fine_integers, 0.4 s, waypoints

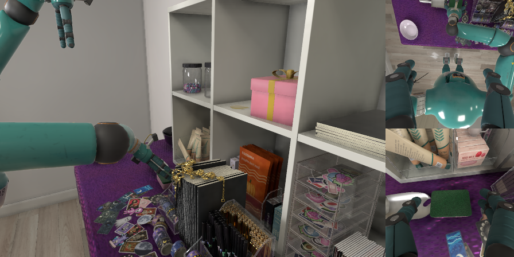R 634 36 826, 72 -7 -69, -9 -100 1, 113, tips 0 -65 146, 12 64 147, -12 64 147. L 366 62 1281, 0 0 -100, 0 -100 0, 126, tips 0 75 145, 12 -74 147, -12 -74 147. Camera 315 -761 1258, 46 83 -31, 87 -49 -1
63450,3631,82565,28479,-1267,12089,11266,0,-6546,14571,1152,6434,14660,-1152,6427,14662,36642,6247,128093,-31416,1,2,12610,0,7514,14544,1152,-7406,14654,-1151,-7407,14654

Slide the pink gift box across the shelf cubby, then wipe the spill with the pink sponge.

63403,3677,79610,28489,-1262,12086,9395,0,-5246,14571,1152,5234,14660,-1151,5227,14662,36633,6240,128101,-31414,14,5,12610,0,7514,14544,1152,-7406,14654,-1151,-7407,14654
